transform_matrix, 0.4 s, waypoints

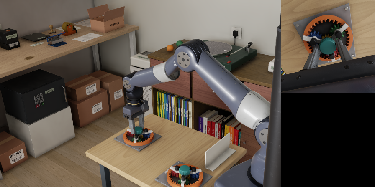R 648 168 851, 0 0 -100, -27 96 0, 45. Base. Camera -570 826 1670, 79 -44 -43, -52 -85 -7
matrix: -0.962 -0.272 -0.003 0.648 -0.272 0.962 -0.001 0.168 0.003 0.000 -1.000 0.851; gripper: 0.045
base: 0.000 0.000 0.000

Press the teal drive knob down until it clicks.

matrix: -0.962 -0.273 -0.002 0.646 -0.273 0.962 0.000 0.167 0.001 0.000 -1.000 0.869
